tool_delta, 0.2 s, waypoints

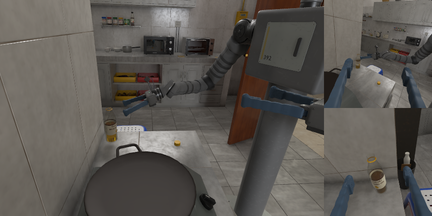R -173 391 864, -91 36 -21, -20 5 98, 124. L 267 164 459, -58 7 81, 82 2 58, 124. Camera 569, 1 41 91, 100 -3 0

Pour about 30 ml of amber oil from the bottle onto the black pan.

R486484500500492495500 L500500500500500500500
